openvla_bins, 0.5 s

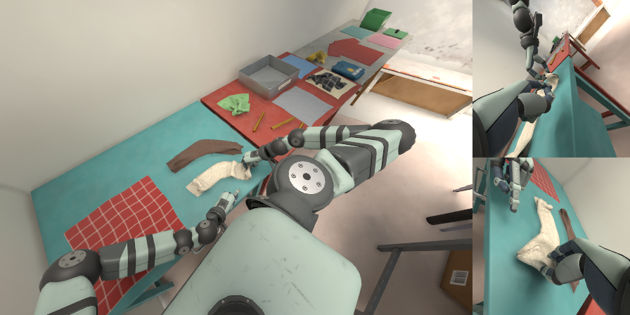R 59 44 736, -5 51 86, -99 -15 3, 3, tips 13 32 103, 17 47 105, 3 48 105, -10 44 103. L -19 183 669, 14 21 97, -38 91 -14, 0, tips 27 -65 80, 24 -92 102, 5 -34 53, -8 -32 49. Base. Head -52 58. Camera 1491, 0 -53 -85

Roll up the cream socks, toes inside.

125 118 111 120 172 101 0 128 130 128 128 127 128 128 127 128 128 126 127 128 128 128 128 128 128 0 128 128 128 128 128 128 128 128 128 128 128 128 128 128 128 128 128
